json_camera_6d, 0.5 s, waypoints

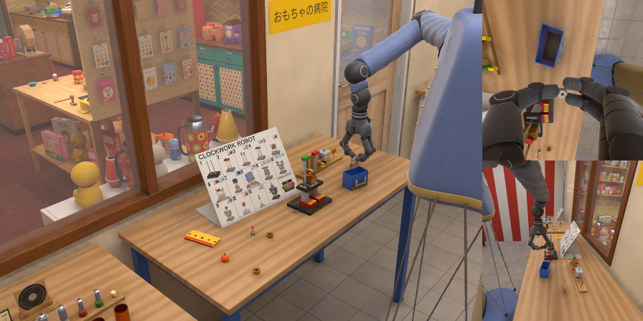R 473 -9 1934, 4 90 43, 70 28 -66, 7, tips 0 -17 158, 15 9 159, -15 16 160. Base. Camera 1000, -5 -91 -42
{"arm": {"position": [0.473, -0.009, 1.934], "rotation": [0.715, -0.326, 0.618, 0.698, 0.280, -0.659], "gripper": 0.007, "thumb": [0.000, -0.017, 0.158], "index": [0.015, 0.009, 0.159], "middle": [-0.015, 0.016, 0.160]}, "base": [0.000, 0.000, 0.000]}

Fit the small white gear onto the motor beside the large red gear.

{"arm": {"position": [0.299, -0.021, 1.876], "rotation": [0.417, -0.399, 0.816, 0.908, 0.145, -0.393], "gripper": 0.005, "thumb": [0.000, -0.016, 0.158], "index": [0.015, 0.009, 0.159], "middle": [-0.015, 0.015, 0.159]}, "base": [0.000, 0.000, 0.000]}
